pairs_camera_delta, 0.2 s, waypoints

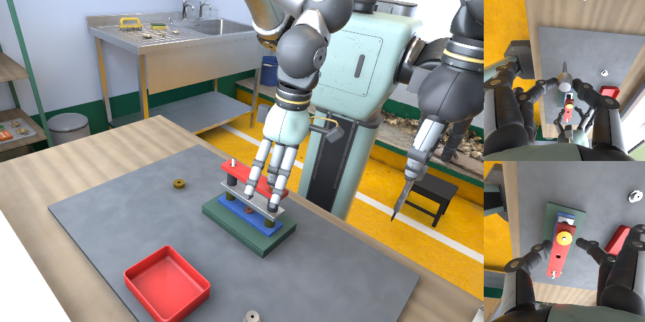R 73 25 617, -8 83 55, -41 47 -78, 37, tips 0 -29 145, 23 100 132, 0 26 147, -23 103 129. L 263 6 470, -9 83 54, -68 35 -65, 20, tips 0 21 145, 23 -78 145, 0 -17 146, -23 -78 145. Base. Camera 532, 8 -84 -54

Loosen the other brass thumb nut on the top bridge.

R: position x=-2 y=+15 z=+9 rotation rx=-0.3 ry=+3.5 rz=+2.3 grip=-9 thumb thumb_x=+0 thumb_y=+5 thumb_z=+0 index index_x=+0 index_y=+3 index_z=-3 middle middle_x=+0 middle_y=-6 middle_z=+0 ring ring_x=+0 ring_y=+0 ring_z=+0 | L: position x=+0 y=+0 z=+0 rotation rx=+0.0 ry=+0.1 rz=-0.1 grip=-15 thumb thumb_x=+0 thumb_y=-12 thumb_z=-4 index index_x=+0 index_y=-1 index_z=+0 middle middle_x=+0 middle_y=+19 middle_z=-8 ring ring_x=+0 ring_y=-1 ring_z=+0 | base forward=+0 left=+0 turn_left=+0.0
